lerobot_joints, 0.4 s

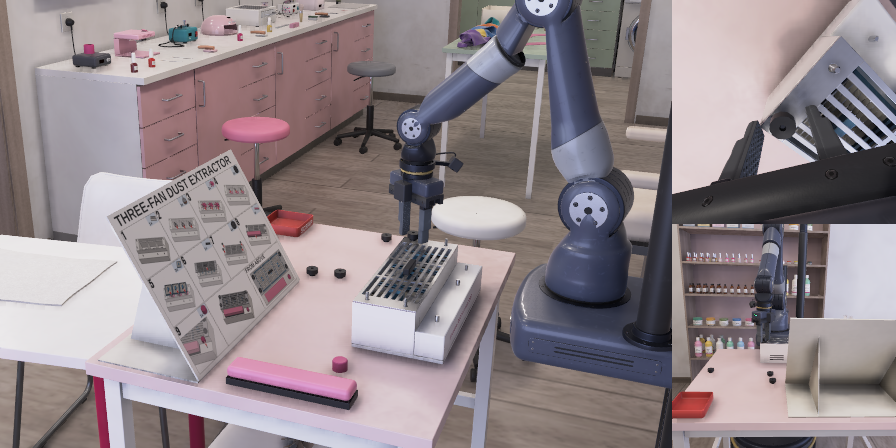R joints 8 24 109 0 47 -65, 402 -46 110, 0 0 -100, -84 54 0, 46. Torso joints 505. Base. Camera -3 1469 718, 33 -87 -35, -93 -36 2
{"j1.pos": 7.6, "j2.pos": 23.9, "j3.pos": 109.1, "j4.pos": -0.3, "j5.pos": 47.0, "j6.pos": -65.0, "grip.pos": 42, "t1.pos": 505.0, "forward.pos": 0.0, "left.pos": 0.0, "turn_left.pos": 0.0}

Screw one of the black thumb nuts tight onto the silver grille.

{"j1.pos": 7.7, "j2.pos": 24.0, "j3.pos": 109.1, "j4.pos": -0.3, "j5.pos": 46.8, "j6.pos": -102.3, "grip.pos": 13, "t1.pos": 505.0, "forward.pos": 0.0, "left.pos": -0.1, "turn_left.pos": 0.0}
